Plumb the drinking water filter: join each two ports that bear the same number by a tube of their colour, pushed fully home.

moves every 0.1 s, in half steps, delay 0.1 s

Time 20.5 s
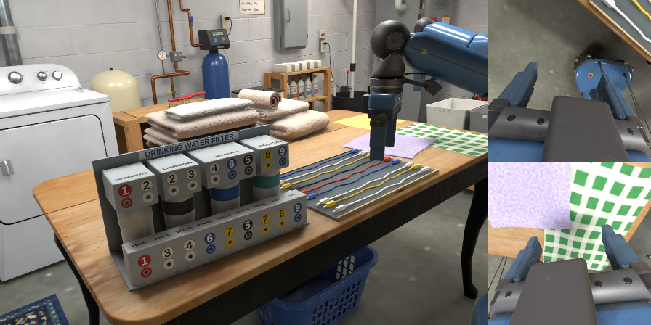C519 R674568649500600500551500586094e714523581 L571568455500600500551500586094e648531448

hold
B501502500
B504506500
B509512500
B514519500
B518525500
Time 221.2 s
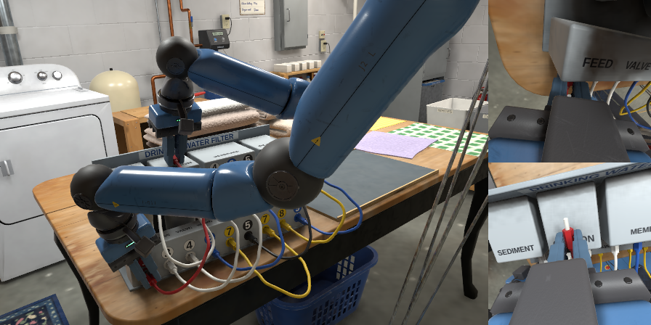C519 R458565451482594530586500552014e543535449 L448613413521595523582470550012e511546377

L493498510
hold
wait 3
R496502505
hold
hold
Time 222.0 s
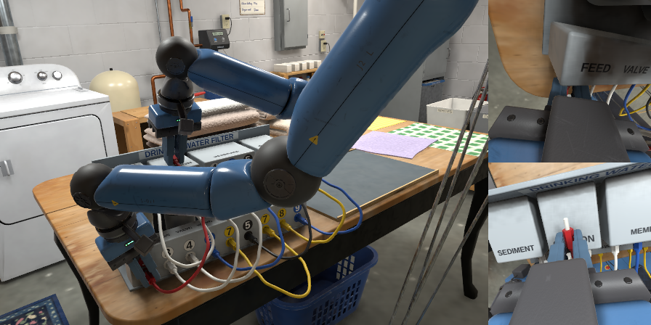C519 R457565452482594530586500552014e543535449 L447613413521595522582470550012e511546378

hold
R500512500 L492498513
R503524498500500497500 L489498516
R504520499 L488496517
L488496517505500504510
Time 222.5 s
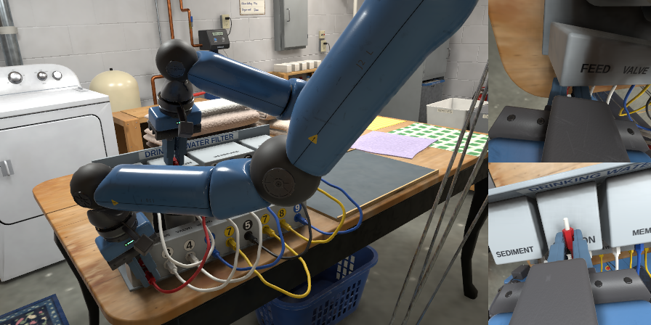C519 R457566452482593531586500552014e543535448 L447613413521595522581470550012e510545378

L491498512504500502504
L495500506503500500507
L496500505
L502502499
L508500487
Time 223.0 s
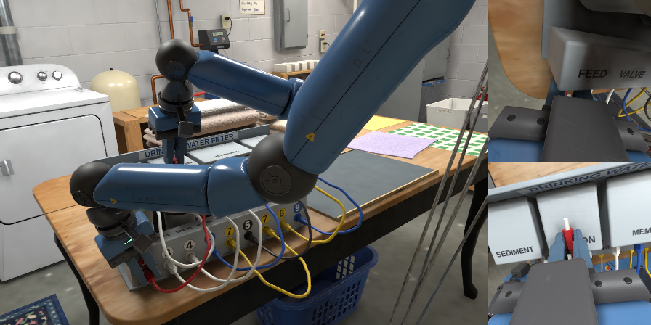C519 R457566452482594530586500552014e543535449 L447613414521595522582470549019e510545378

L514500475501500502500
L517500467
L519498466
L513500478
L504502492502500499500
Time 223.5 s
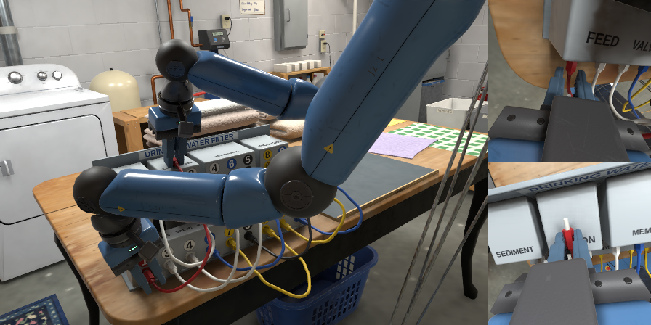C519 R457566452482593531586500552014e543535448 L451612407520595523582471549019e517550374

hold
L498500501500500500490
hold
hold
hold
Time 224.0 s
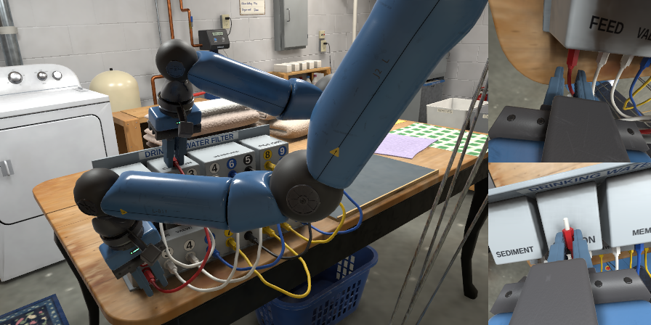C519 R457566452482593531586500552014e543535448 L452612406520595524582470549017e517550374

hold
hold
L498502501
L495502506
L491500512
L486498515501500502500
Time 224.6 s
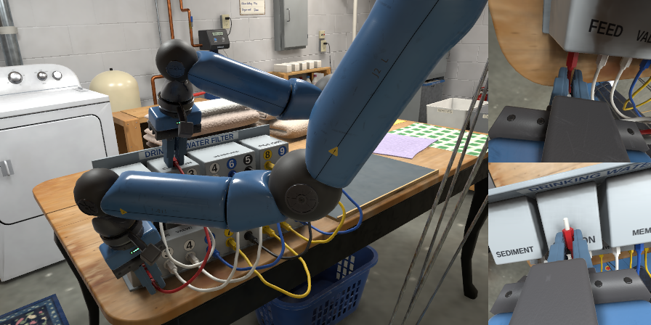C519 R457566452482593531586500552014e543535448 L451612407520595524582470549009e517550374

L484498519502498503500
L481496524505498504500
L478494527
L478494527505500506500
hold
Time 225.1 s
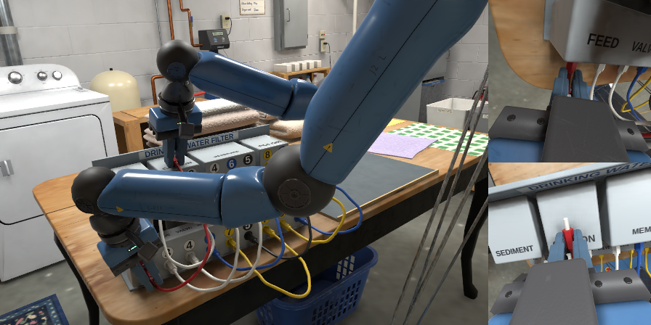C519 R458566451481593531586500552014e543535448 L450612409520595524582470549009e514548375

hold
L482496523
hold
L486498518505498504500
L493500510504498502500
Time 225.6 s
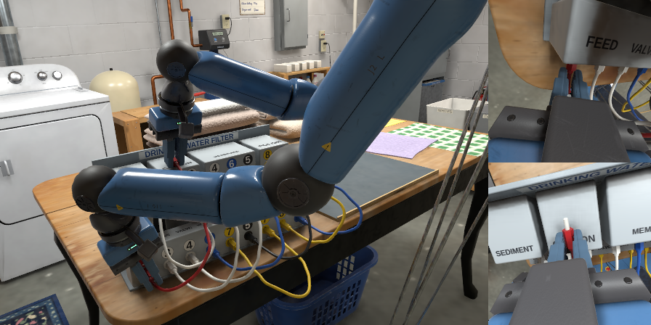C519 R458566451481593531586500552014e543535448 L450612409521595523582470550009e514548375

L495502506504500502500
L496502505504500502500
hold
hold
R501502504 L496502505501500502508
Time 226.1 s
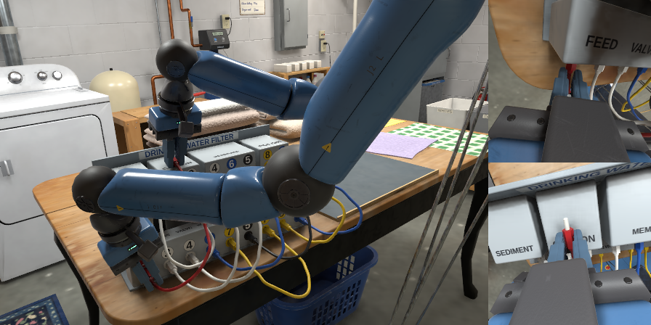C519 R458566451482594530586500552014e543535449 L450612409520595524582470549009e515549375

R501488504 L497500502501500502513
R501486504
hold
hold
R502498499 L502498499
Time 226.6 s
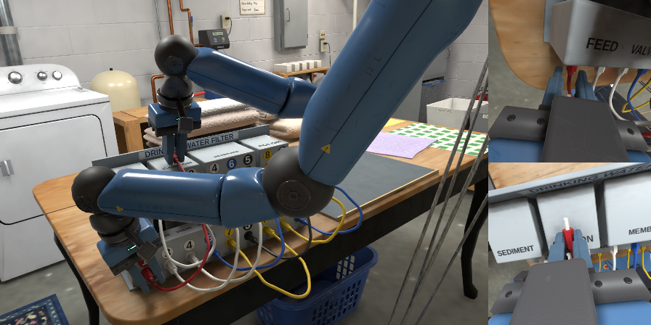C519 R458565452483594530586499552014e543535449 L450612409520595524582470549022e515549375

R506496488 L501488494
R514494475498500501500 L499476488503498500500
R522492456 L496462488512492499500
R524492439495500504500 L492452493522484499500
R511502434490500510500 L490448503533476498500
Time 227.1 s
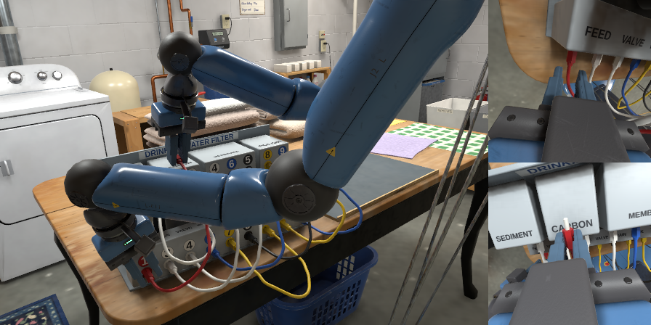C519 R461563445482594529586500552014e544536446 L449606407519593531580467551022e516550373

R491514434485500516500 L486448511542470499500
R473524438478498521500 L484452515544466499500
R461532442474498525500 L480456520545466496500
R463528450477498522500 L475468534542472489500
R471520462482498519500 L472482549538480481500
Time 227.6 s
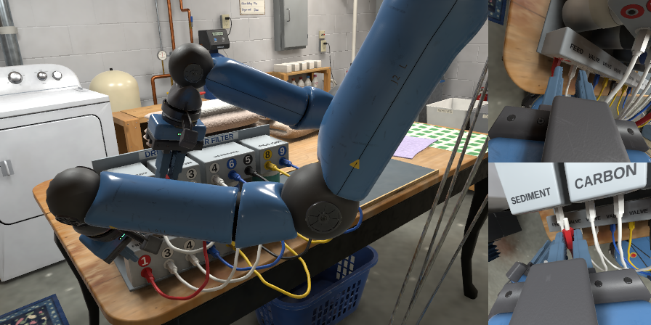C519 R456569427465593513583524550014e549539443 L444593411507573567563444555022e520552366

R482514476490500513500 L471500554530490477500
R491508492495500506500 L474510549522496479500
R496502498 L484510532512498489500
L492508513505500496500
hold
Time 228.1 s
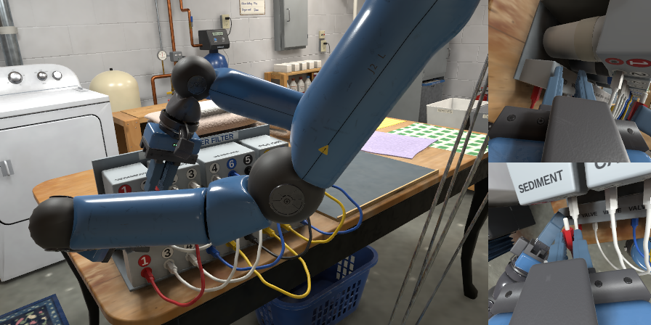C519 R452571423458591506581534548014e550540443 L438593422512556582548425545022e510547368

hold
hold
hold
R486510498495498496500
R472524493491496494500
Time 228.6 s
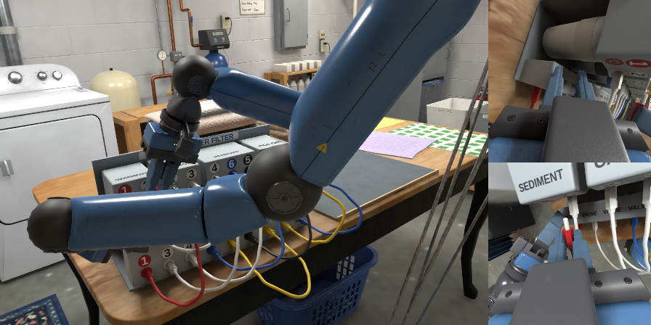C519 R452571423458591505581534549014e550540443 L438593422512556582548424544022e509546368

R457536490486492491500
R450540487483492490500
R461530492485494494500
R480516497490496497500
R488506507
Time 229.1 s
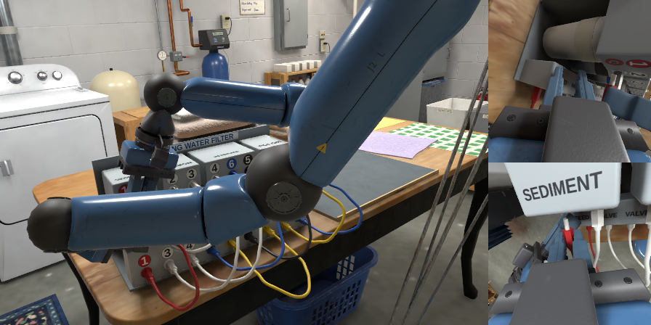C519 R442580420465593491580534549014e540531445 L438593422512556582548424544022e509546368

R488502514
R487500520
R488500521
R488500521
R489500518
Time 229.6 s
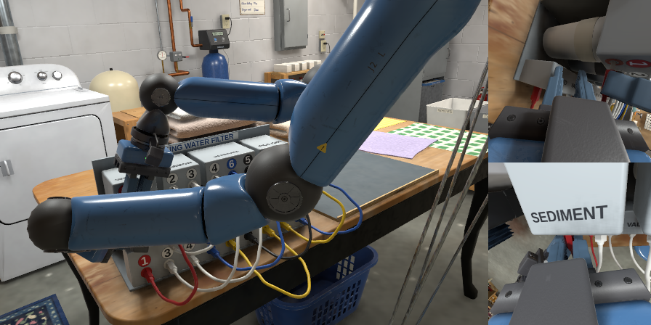C519 R439580424465593491580535549014e538530446 L438593422512556582548424544022e509546368

R490500517
hold
hold
R489500516504502502500 L506520501496500498500
R485500524504504502500 L509534498494500499500
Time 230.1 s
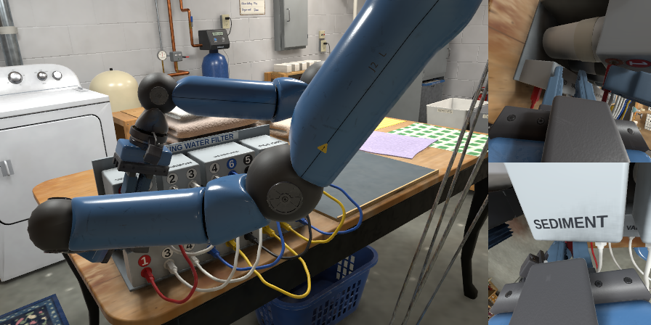C519 R439580425466594490580534550014e537528447 L438593422512556582548424544021e509546368

R481498532 L512536499
R478498537505504504500
hold
hold
hold
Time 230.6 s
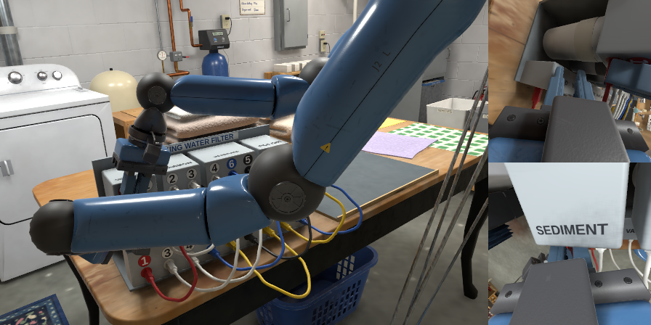C519 R438580426466594490580534549014e536527448 L438593422510555583550425543020e509546367

R482498529
hold
R486498521502504503500
R493500510501502502500
R498502501
R504502495500500500500
R505502494
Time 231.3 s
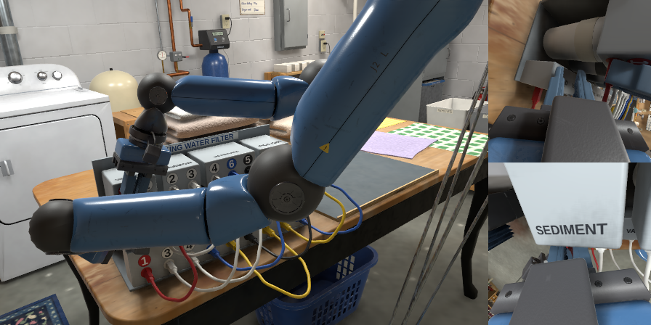C519 R438580426465593490580535549014e537528447 L438593422511555583549425544019e509546368

R504502495499500496500
hold
hold
R502502499500500497510 L511518504
R498502504499500498508 L512502503
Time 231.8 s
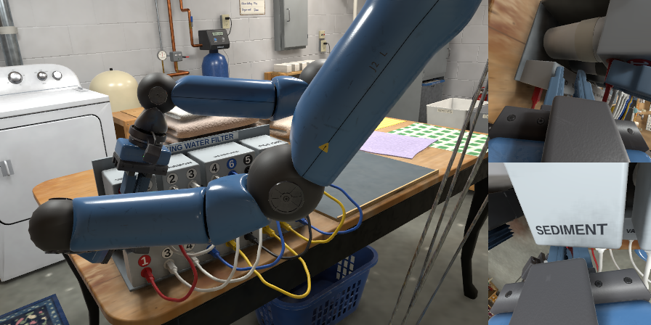C519 R438580426466593490580534549014e536528447 L438593422511556582549425545021e510547368

L511500502
hold
hold
L502498499497500500500
R504494499 L492494489496500501500
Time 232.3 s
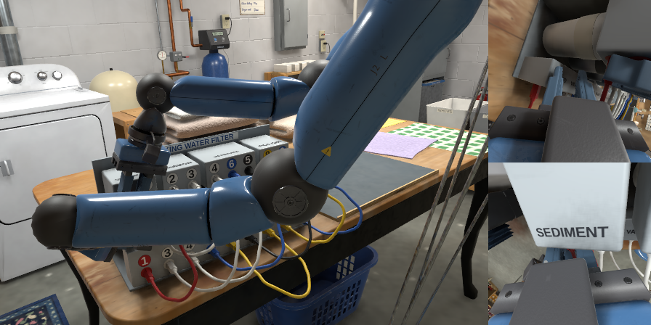C519 R438580427466593490580534549022e536528448 L439593422512557581548425546022e511547368

R506488498 L479488476494500505500
R508478497504502502500 L467480462492500509500
R512466496509504506500 L460474453490500513500
R515452494516506511500 L464474452490500513500
R518444491525510516500 L471474454490500510500
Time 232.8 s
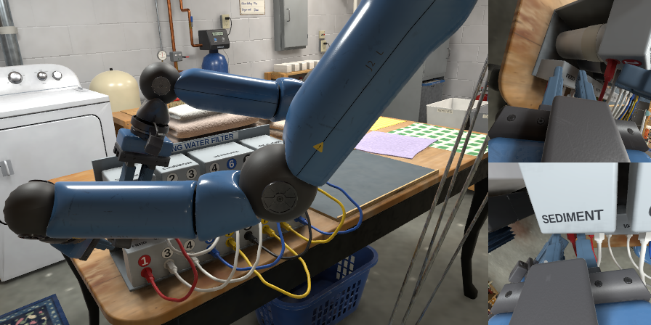C519 R440574426463593495580535549022e538530447 L431588413507564577553433551022e508545366

R522442483529512518500 L489470456490500507500
R532448473529512516500 L504462452492500509500
R547458460525510506500 L514450439490500510500
R556466451518506497500 L521442429488500511500
R552474453510502493500 L519446433488500511500
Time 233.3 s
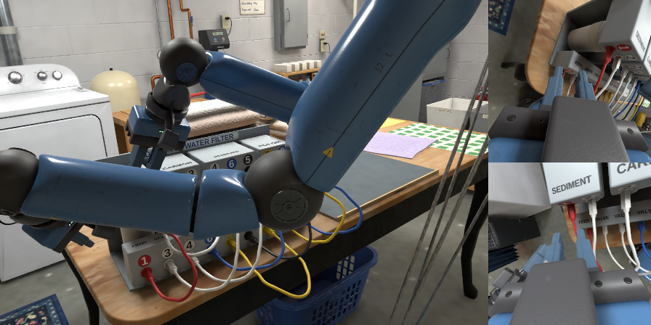C519 R451559417454586521581531550022e547535435 L431576396500572569559444558022e510547361

R541482462507500492500 L516456445492502509500
R526492475 L509472466495502506500
R512496489503500498500 L504488485
R503500498 L502496496
L500498500
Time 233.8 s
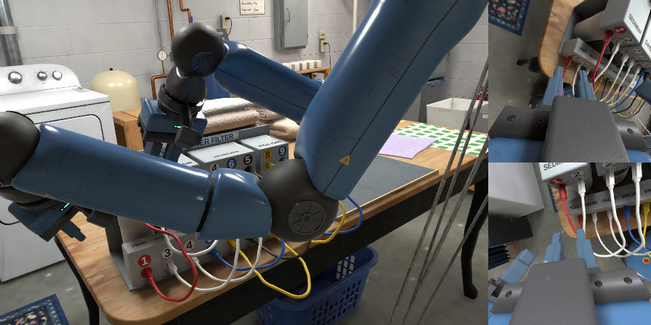C519 R457557411457587525582526551022e549535431 L434569388497575566562450560022e512548358

hold
hold
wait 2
R502498499
R503498498
hold
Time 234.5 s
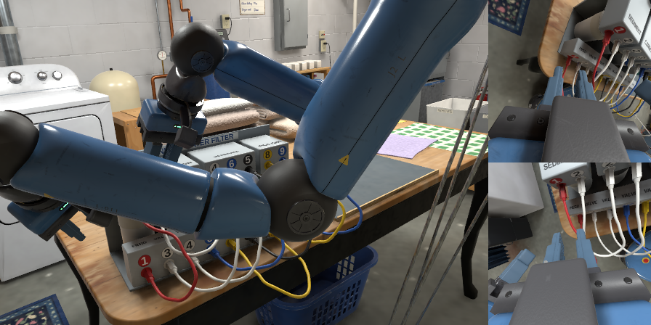C519 R457557411457587525582526551022e548535431 L434569388497575566562450560022e512548358

hold
hold
hold
hold
hold
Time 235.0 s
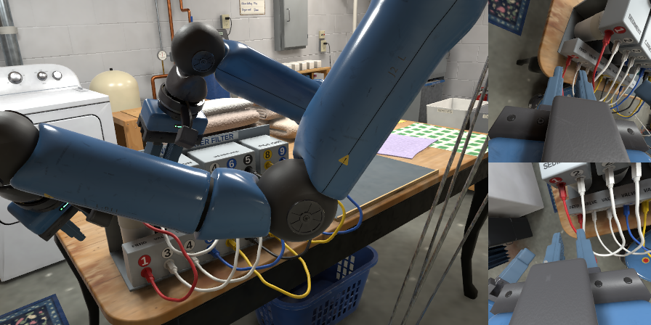C519 R457557411457587525582526551022e549535431 L434569388497575566562450560022e512548358

hold
hold
hold
hold
hold
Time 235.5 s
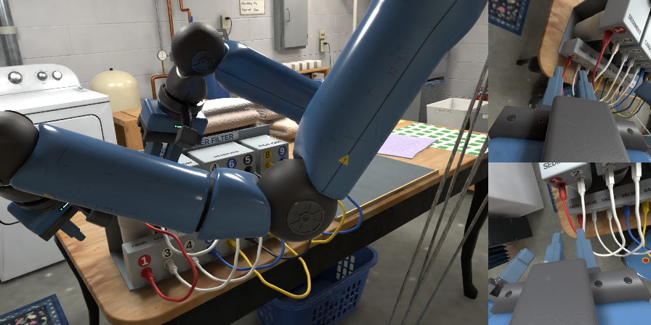C519 R457557411457587525582526551022e549535431 L434569388497575566562450560022e512548358

done
